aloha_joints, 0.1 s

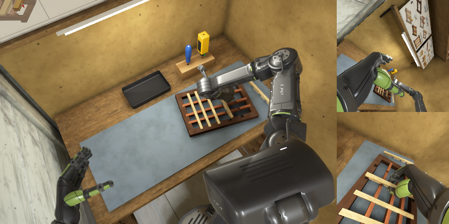R joints 89 71 -122 103 -118 94 -11, 349 -510 61, 12 -13 -98, -60 -80 3, 7, tips 15 35 124, 24 56 126, 6 57 125, -10 42 56, -22 42 51. L joints 36 14 15 129 86 -86 84, 387 107 479, -20 -98 8, -97 21 10, 96, tips 15 12 123, 21 -106 124, 4 -106 125, -13 -107 122, -28 -104 102. Torso joints 459. Base. Camera 95 140 1078, 35 -37 -86, -80 -60 -6
[0.627, 0.236, 0.259, 2.244, 1.494, -1.509, 1.468, 1.00, 0.015, 0.012, 0.123, 0.021, -0.106, 0.124, 0.004, -0.106, 0.125, -0.013, -0.107, 0.122, -0.028, -0.104, 0.102, 1.558, 1.244, -2.124, 1.794, -2.054, 1.634, -0.187, 0.07, 0.015, 0.035, 0.124, 0.024, 0.056, 0.126, 0.006, 0.057, 0.125, -0.010, 0.042, 0.056, -0.022, 0.042, 0.051, 0.459, 0.000, 0.000, 0.000]

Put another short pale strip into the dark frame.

[0.627, 0.236, 0.259, 2.243, 1.494, -1.509, 1.468, 1.00, 0.015, 0.012, 0.123, 0.021, -0.106, 0.124, 0.004, -0.106, 0.125, -0.013, -0.107, 0.122, -0.028, -0.104, 0.102, 1.547, 1.231, -2.122, 1.776, -2.041, 1.629, -0.174, 0.00, 0.017, 0.050, 0.119, 0.022, 0.048, 0.123, 0.005, 0.049, 0.121, -0.010, 0.043, 0.056, -0.021, 0.042, 0.051, 0.459, 0.000, 0.000, 0.000]
